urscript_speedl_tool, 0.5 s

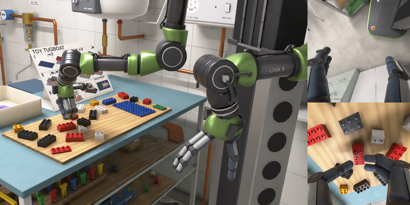R -315 467 1141, 0 100 -1, 61 -1 -79, 21, tips 0 -20 130, 12 19 130, -12 19 130. L 142 389 663, -27 96 -8, 92 28 27, 126, tips 0 75 145, 12 -74 147, -12 -74 147. Base. Camera 529, 2 32 95, 100 -5 0

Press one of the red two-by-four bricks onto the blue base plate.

speedl(in_tool([0.000, 0.007, 0.053, 0.01, 0.01, 0.00]), a=5) # right
rq_move(211) # right
set_thumb([0.000, 0.000, 0.000]) # right
set_index([0.000, 0.000, 0.000]) # right
set_middle([0.000, 0.000, 0.000]) # right
speedl(in_tool([0.000, 0.000, 0.000, 0.00, 0.00, 0.00]), a=5) # left
rq_move(0) # left
set_thumb([0.000, 0.000, 0.000]) # left
set_index([0.000, 0.000, 0.000]) # left
set_middle([0.000, 0.000, 0.000]) # left
set_base([0.000, 0.000, 0.000])
